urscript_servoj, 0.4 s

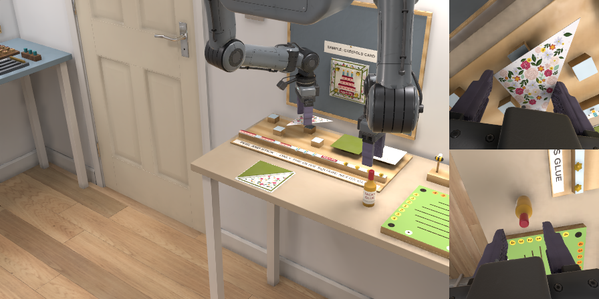R joints -40 20 -20 122 -6 -79 -56, 162 -183 157, 0 0 -100, 100 0 0, 50. L joints 2 4 -9 76 -18 -76 -18, 417 196 77, 0 0 -100, -69 -72 0, 82. Torso joints 772. Base. Camera -1146 -764 963, 67 57 -48, 63 -77 -4
servoj([-0.6913, 0.3420, -0.3523, 2.1310, -0.1016, -1.3725, -0.9843]) # right
rq_move(119) # right
servoj([0.0301, 0.0696, -0.1572, 1.3260, -0.3117, -1.3293, -0.3076]) # left
rq_move(32) # left
set_torso([0.772])
set_base([0.000, 0.000, 0.0000])

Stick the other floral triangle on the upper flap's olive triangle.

servoj([-0.6911, 0.3432, -0.3532, 2.1313, -0.1008, -1.3721, -0.9836]) # right
servoj([-0.2403, 0.1212, -0.1910, 1.6039, -0.3029, -1.3330, -0.2574]) # left
rq_move(34) # left
